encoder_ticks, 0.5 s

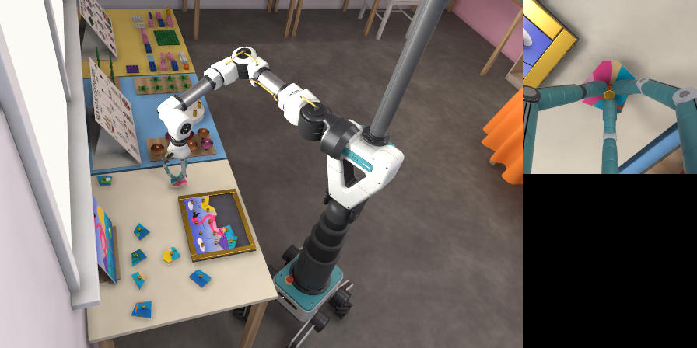R joints 83 103 -99 101 -92 71 -76, 323 -568 54, 0 0 -100, -27 -96 0, 7, tips 0 -10 199, 8 5 199, -10 5 200. Torso joints 330. Base. Camera 1061 311 1328, -58 -39 -72, -67 72 16
2995,3215,923,3192,1005,2858,1183,7,0,-10,199,8,5,199,-10,5,200,330,0,0,2048

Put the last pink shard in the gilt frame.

3023,3179,914,3390,942,2901,1966,0,0,-2,196,-3,-1,195,1,-1,195,331,0,0,2048
